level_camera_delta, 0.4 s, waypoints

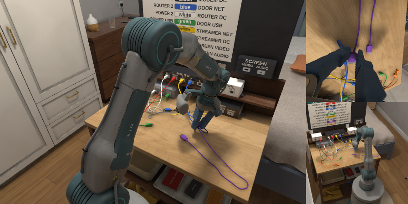R 158 592 674, -24 97 1, -94 -23 -24, 19. Base. Camera 645, -3 56 83, 100 5 0

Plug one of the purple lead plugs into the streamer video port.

R565474560500554501491 B499500500
